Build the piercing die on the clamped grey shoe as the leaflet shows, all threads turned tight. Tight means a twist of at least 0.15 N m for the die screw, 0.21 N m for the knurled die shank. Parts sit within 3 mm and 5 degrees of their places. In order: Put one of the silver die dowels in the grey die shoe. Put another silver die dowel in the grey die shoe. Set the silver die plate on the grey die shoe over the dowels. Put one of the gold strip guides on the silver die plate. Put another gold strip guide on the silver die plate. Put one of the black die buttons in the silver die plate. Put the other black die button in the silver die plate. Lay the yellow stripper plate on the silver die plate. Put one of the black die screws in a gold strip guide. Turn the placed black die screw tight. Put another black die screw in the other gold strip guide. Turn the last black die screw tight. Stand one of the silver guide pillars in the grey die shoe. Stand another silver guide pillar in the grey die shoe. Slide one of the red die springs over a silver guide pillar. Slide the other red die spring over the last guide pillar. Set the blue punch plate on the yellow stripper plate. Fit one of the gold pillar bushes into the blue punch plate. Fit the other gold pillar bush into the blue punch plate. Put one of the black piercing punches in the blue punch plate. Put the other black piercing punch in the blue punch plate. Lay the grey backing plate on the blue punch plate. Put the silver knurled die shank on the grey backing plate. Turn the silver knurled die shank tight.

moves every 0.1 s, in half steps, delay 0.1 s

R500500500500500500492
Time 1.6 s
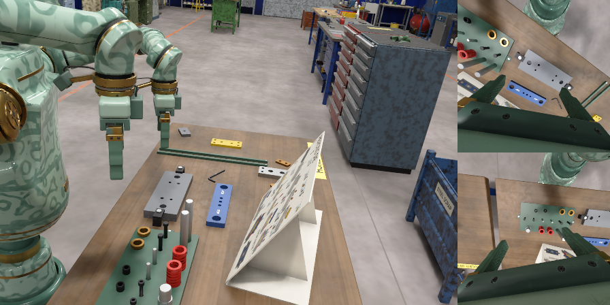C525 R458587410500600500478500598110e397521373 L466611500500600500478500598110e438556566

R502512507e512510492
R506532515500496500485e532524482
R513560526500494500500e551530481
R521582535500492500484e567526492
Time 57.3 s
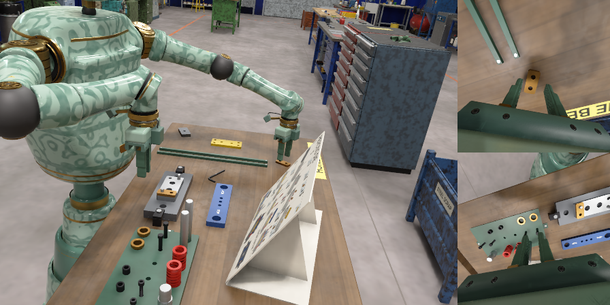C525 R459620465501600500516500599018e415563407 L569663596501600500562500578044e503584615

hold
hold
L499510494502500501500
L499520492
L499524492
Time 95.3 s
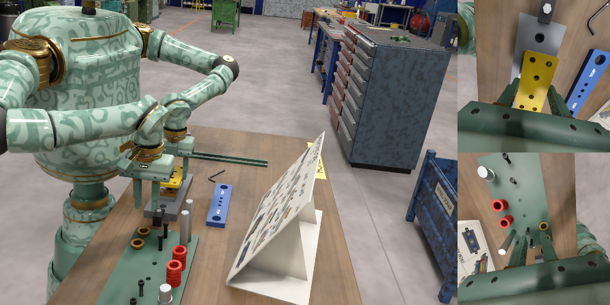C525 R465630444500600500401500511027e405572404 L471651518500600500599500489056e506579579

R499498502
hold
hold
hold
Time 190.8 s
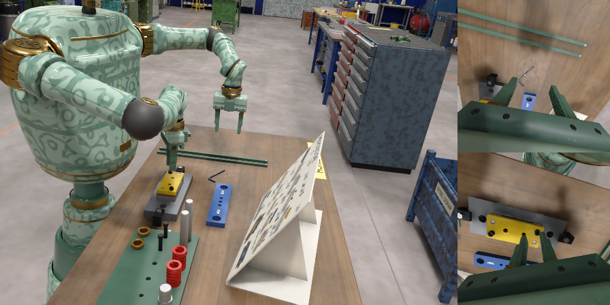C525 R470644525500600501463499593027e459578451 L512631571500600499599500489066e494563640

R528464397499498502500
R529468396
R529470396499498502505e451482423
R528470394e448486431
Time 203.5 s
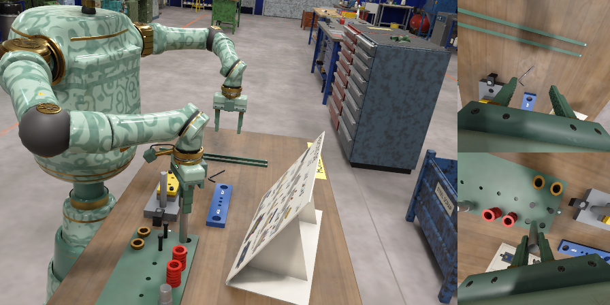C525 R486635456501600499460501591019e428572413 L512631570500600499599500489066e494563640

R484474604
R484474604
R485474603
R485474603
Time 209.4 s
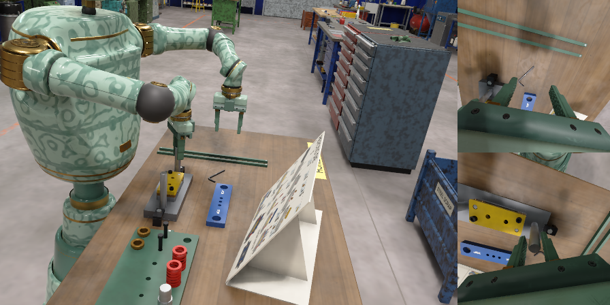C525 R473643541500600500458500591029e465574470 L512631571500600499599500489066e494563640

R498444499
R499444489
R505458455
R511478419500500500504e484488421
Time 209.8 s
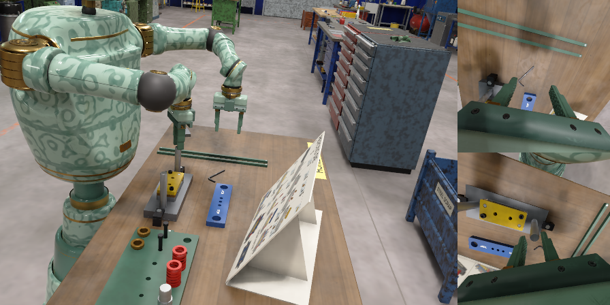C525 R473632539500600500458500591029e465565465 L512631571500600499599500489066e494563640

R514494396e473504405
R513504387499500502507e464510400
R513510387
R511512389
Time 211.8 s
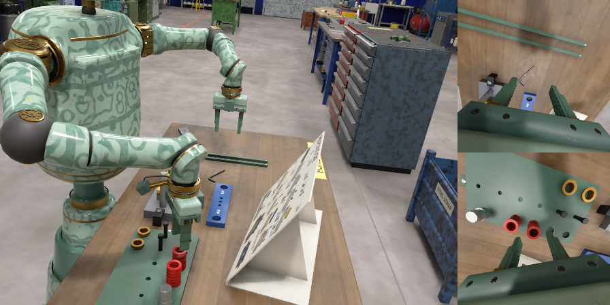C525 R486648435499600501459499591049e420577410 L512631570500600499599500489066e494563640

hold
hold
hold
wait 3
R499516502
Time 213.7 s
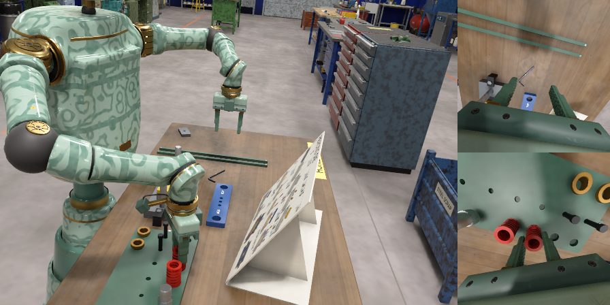C525 R486657435501600500459501591032e421581411 L512631571500600499599500489066e494563640

R499480502
R497458508
R491442531
R484436559
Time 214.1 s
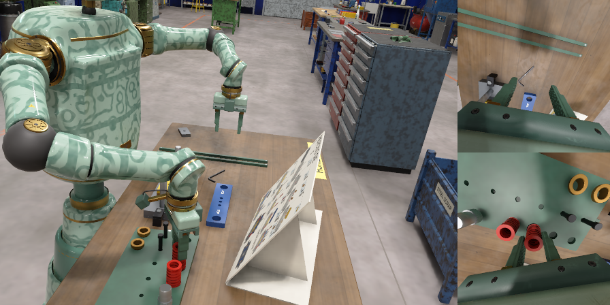C525 R486652437501600500459501591032e420578410 L513631570500600499599500489066e494563640

R476438578
R475444587
R474448591
R472448593499500502500
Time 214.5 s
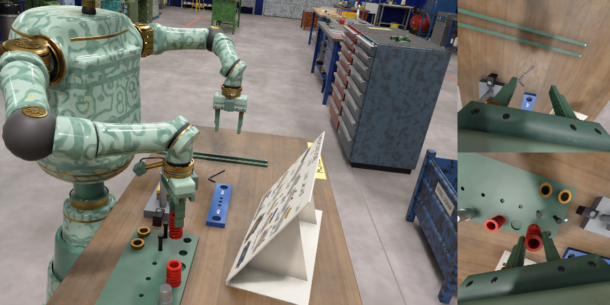C525 R481639453501600500459501591032e423572411 L512631571500600499599500489066e494563640

R472448593
R473448596
R473448596
R471450594
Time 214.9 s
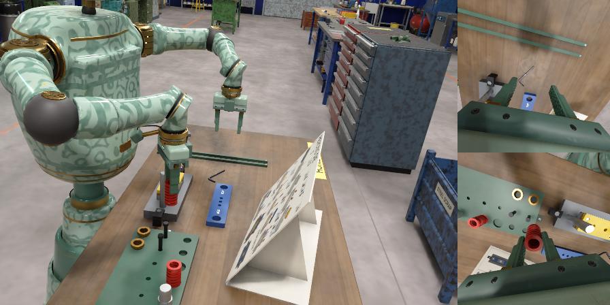C525 R475628473501600499459501591032e433564416 L512631571500600499599500489066e494563640

R472454593
R472460590e556470549
R478486569
R486512543
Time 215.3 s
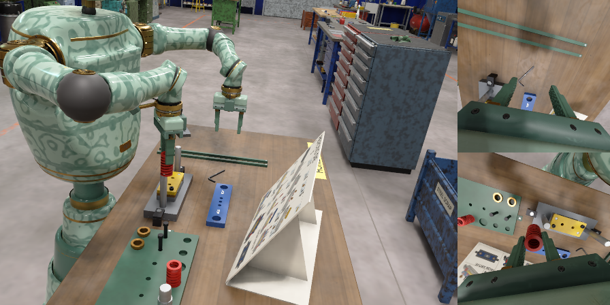C525 R469620492500600499459501591032e444558425 L512631571500600499599500489066e494563640

R495516519
hold
hold
hold
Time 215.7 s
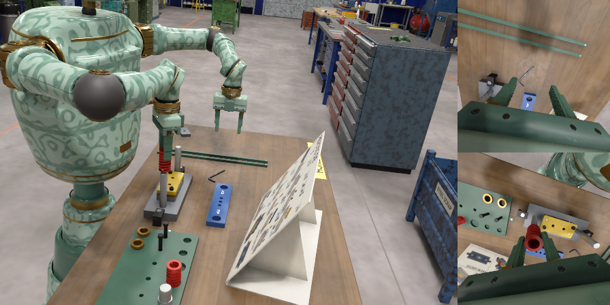C525 R468622496500600500459500591032e446560427 L512630571500600499599500489066e494563640

hold
hold
R498498499
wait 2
R497508500
R494516501
R494518501
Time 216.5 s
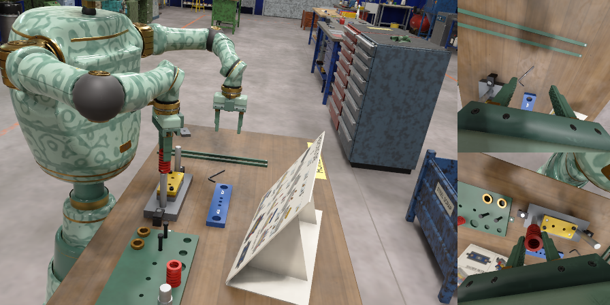C525 R467624495500600500459500591032e446561427 L512631571500600499599500489066e494563640

R496514499
R498508499
hold
hold
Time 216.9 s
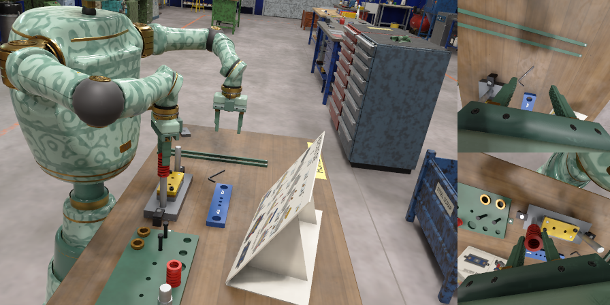C525 R467626495500600500459500591032e446563427 L512631571500600499599500489066e494563640

hold
R500518500
R500540500
R498556499
R498564499
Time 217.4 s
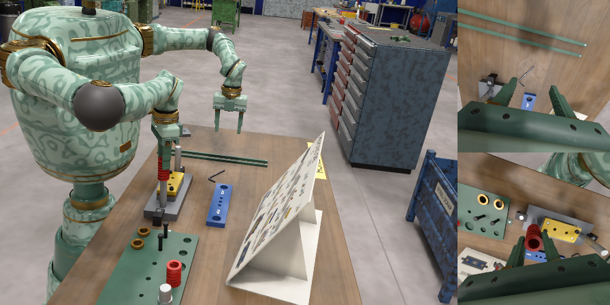C525 R467632495500600500459500591032e446568427 L512631571500600499599500489066e494563640

R498568499
R498566499
R498556499
R498544499e492538504
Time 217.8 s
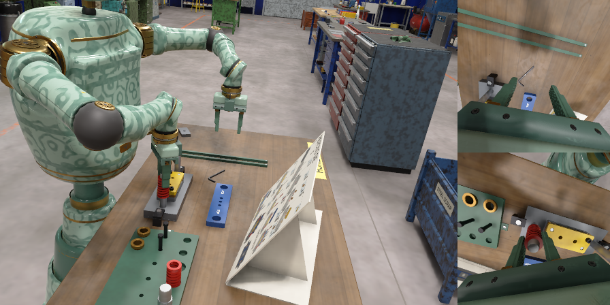C525 R467646496500600501459499591032e444579428 L512631571500600499599500489066e494563640

R498530499
R498518499
R498510499
hold
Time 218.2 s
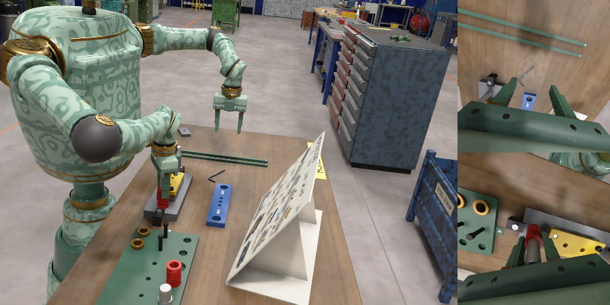C525 R467652496500600501459500591032e443583428 L512631571500600499599500489066e494563640

R500502497
hold
R500498500500500500500
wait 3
R500500500500500500510
hold
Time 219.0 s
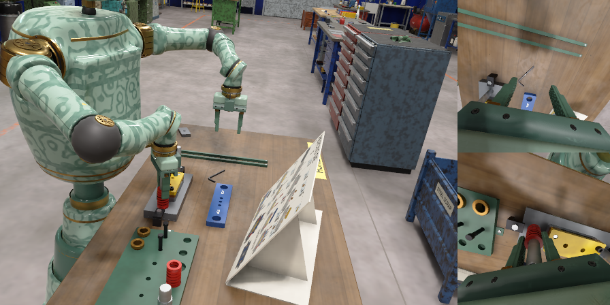C525 R467652496500600501459499591033e443583428 L512631571500600499599500489066e494563640

R498502499
R498502499
hold
hold
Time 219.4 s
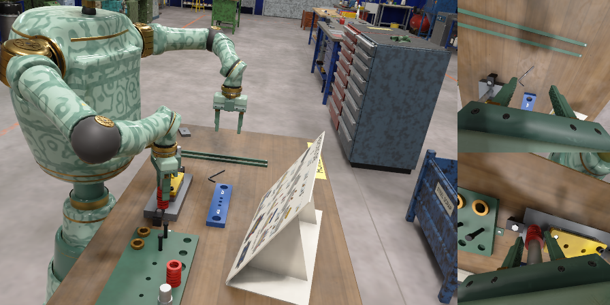C525 R467652496500600501459499591042e443583428 L512631571500600499599500489066e494563640

R500478500
R500456500
R498436499
R499422494
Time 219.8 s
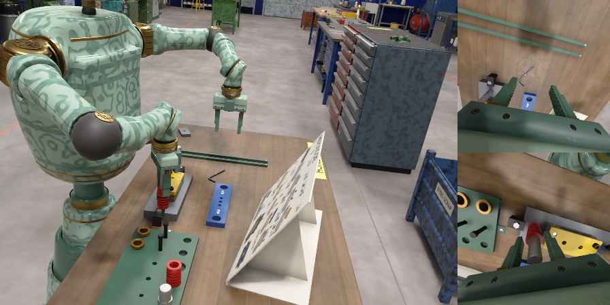C525 R467646495501600501459499591042e444577427 L512631571500600499599500489066e494563640

R503410480
R508406461
R515426433
R520454411499500502503
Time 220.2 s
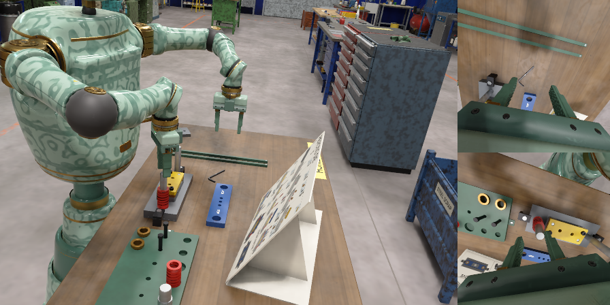C525 R469628489501600501459500591042e439563421 L513631571500600499599500489066e494563640

R522484398e434504451
R523506393
R523524393
R522534395500500500503
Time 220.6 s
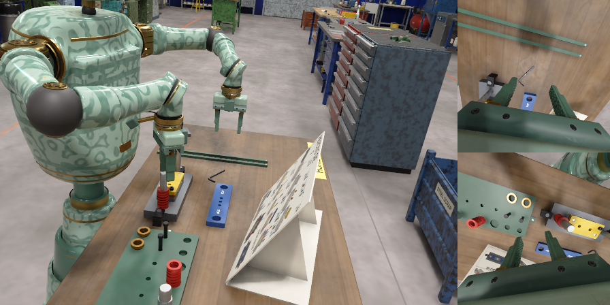C525 R474626468500600500459500591045e426566411 L512631571500600499599500489066e494563640

R524538396
R524538396
R522538398
R521538399500502500503
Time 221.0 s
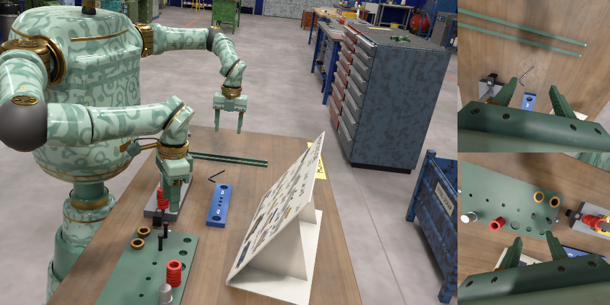C525 R479634445500600501459500591048e417571408 L512631571500600499599500489066e494563640

R523542401
R521548409
R515550436
R507546465
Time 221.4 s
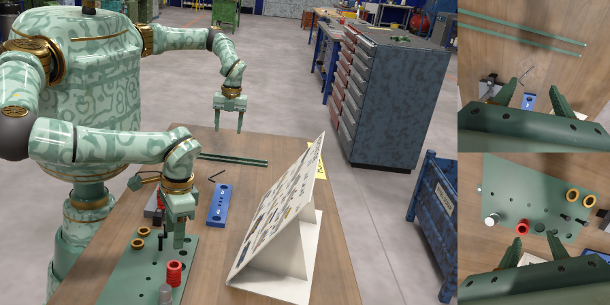C525 R484643425499600501459499591051e415575408 L512631570500600499599500489066e494563640

R503528487
R501510498
hold
hold
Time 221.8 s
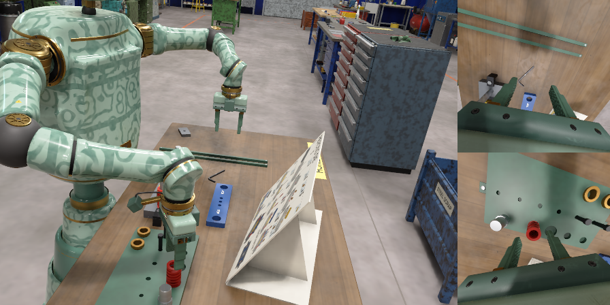C525 R485648423500600500459500591051e415577408 L512631571500600499599500489066e494563640

R500500500
hold
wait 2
R498516499
R498534499498498499500
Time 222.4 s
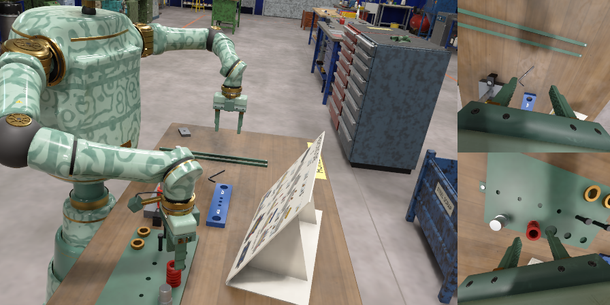C525 R485649422500600500459500591051e415578408 L512631571500600499599500489066e494563640

R498544499
R498540499
R499524502
hold
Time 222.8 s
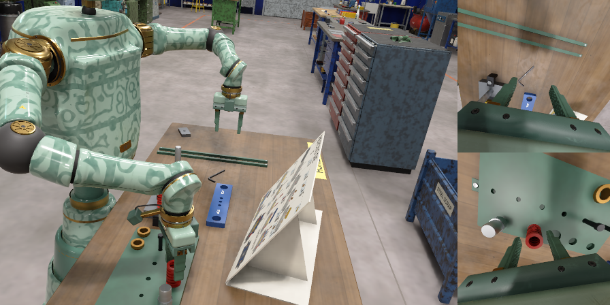C525 R484657422500600499458501591051e416582409 L512631571500600499599500489066e494563640

hold
hold
R498498499500500500460
R498498499500500500460
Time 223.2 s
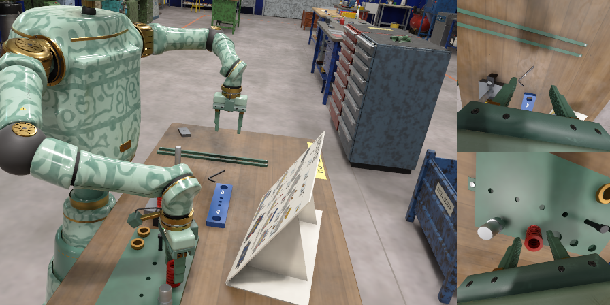C525 R484657422501600499458501591042e416582409 L512631571500600499599500489066e494563640

R500500500500500500460
R500500500500500500490
R499500502500500500490
R499500502500500500490
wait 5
R499478502
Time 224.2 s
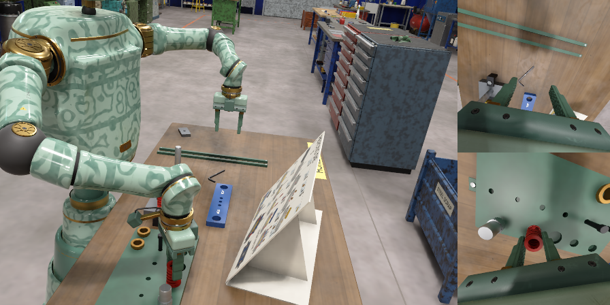C525 R484657422501600499458501591032e416582409 L512631571500600499599500489066e494563640

R498458509
R499444537
R494442569
R490448589
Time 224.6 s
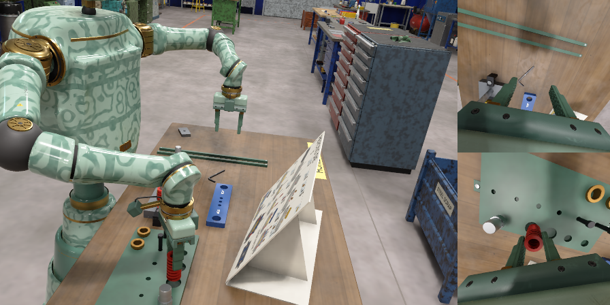C525 R484649428501600499459501591032e416577408 L512630570500600499599500489066e494563640

R490456599
R489460604
R489460604
R489460604
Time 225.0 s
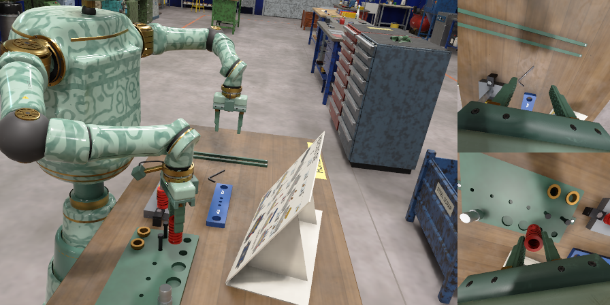C525 R482639449501600500459501591032e422573410 L512631571500600499599500489066e494563640

R489462604499500502500
R491460605
R491460605
R489460604
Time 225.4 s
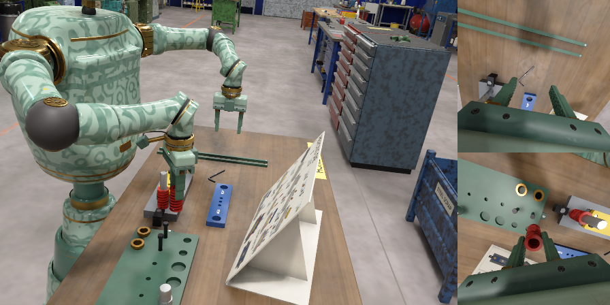C525 R480632468500600499459501591032e431570415 L512631571500600499599500489066e494563640

R489460604
R489460604
R489460604
R488460605
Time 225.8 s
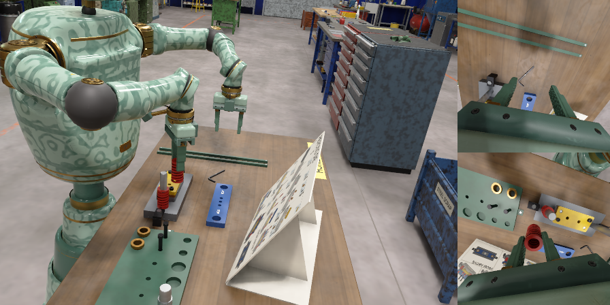C525 R477623492500600499459501591032e448560430 L512631571500600499599500489066e494563640

R488460603
R488460603
R489462604e543468588
R490468607e538474591
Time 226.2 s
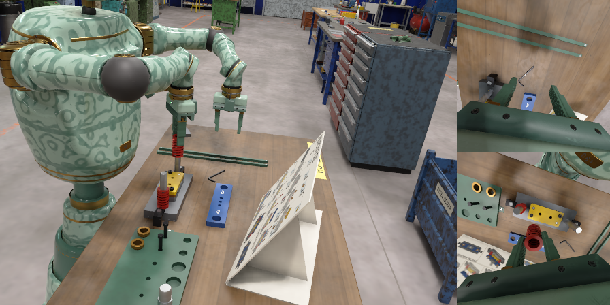C525 R475615514500600499459501591032e459551447 L512631571500600499599500489066e494563640

R490480607e532482594
R489506601e528504591
R490532589e522524581
R494546556
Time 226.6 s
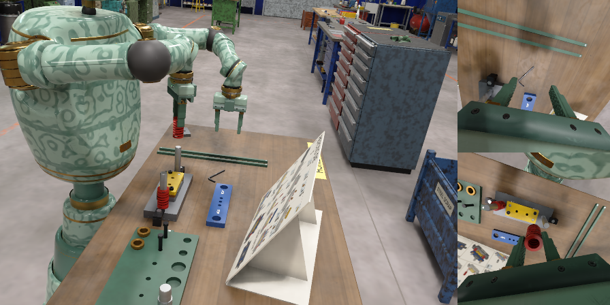C525 R472614536499600499459501591032e465551467 L512631571500600499599500489066e494563640

R497550523
R499532504
hold
hold
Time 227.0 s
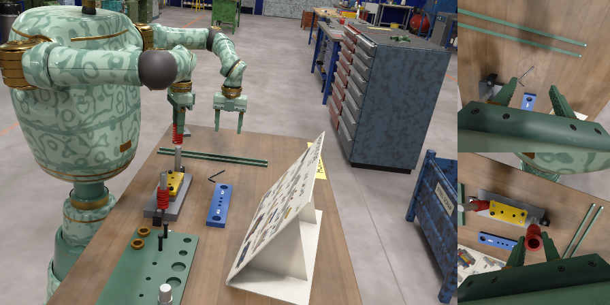C525 R472622542500600499459500591032e466556470 L513631570500600499599500489066e494563640

R500500500
hold
hold
hold
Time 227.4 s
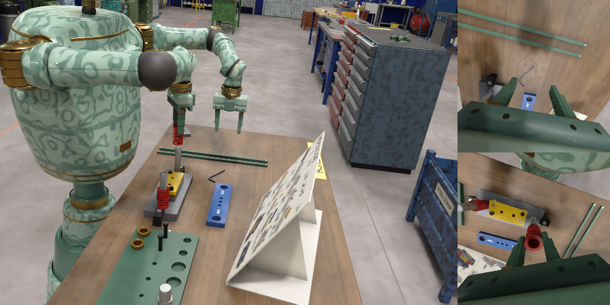C525 R472622542500600500459500591032e466556470 L513631571500600499599500489066e494563640

hold
R501508498
R504518495
R504520495503500500500
R500516497
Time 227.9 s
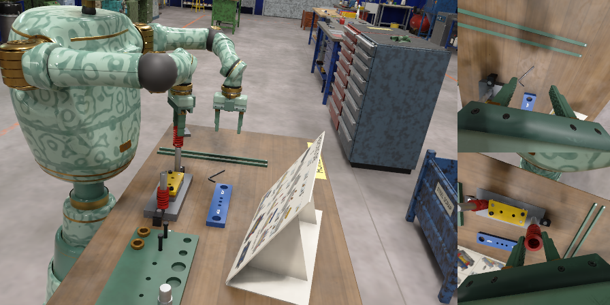C525 R473624541500600500459500591032e466559469 L512631571500600499599500489066e494563640

R498508499500500500500
hold
hold
hold
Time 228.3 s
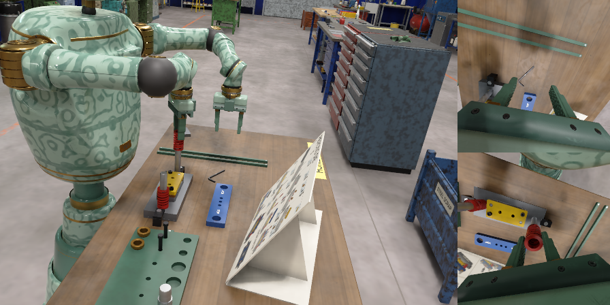C525 R473626541500600500459499591032e466560469 L512631571500600499599500489066e494563640

R498518499
R498540499
R500556500
R500564500
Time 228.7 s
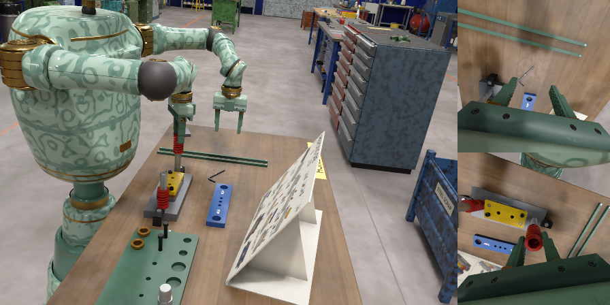C525 R473632541499600500459499591032e466565470 L512631571500600499599500489066e494563640

R498568499
R498566499e495554503
R498556499e495546503
R501544498e495536503
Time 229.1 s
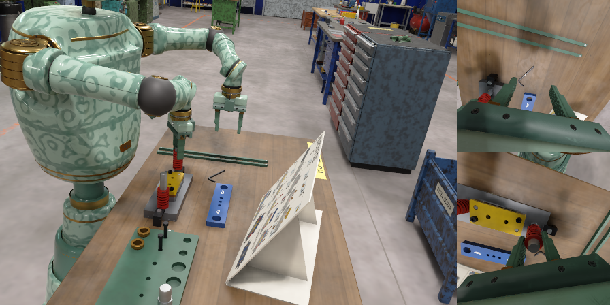C525 R472646541499600500459499591032e465575471 L512631571500600499599500489066e494563640

R501530498
R500520497
hold
hold
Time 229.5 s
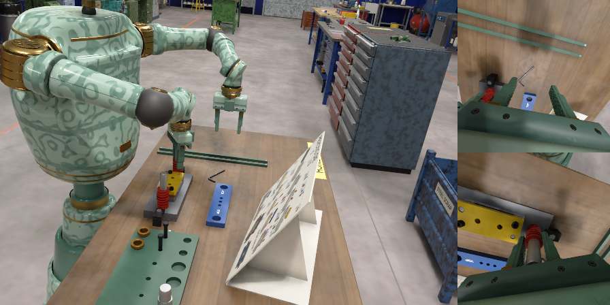C525 R472652541500600501459499591032e464579471 L512630571500600499599500489066e494563640

hold
R500498500500500500500
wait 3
R500500500500500500510
R500502497
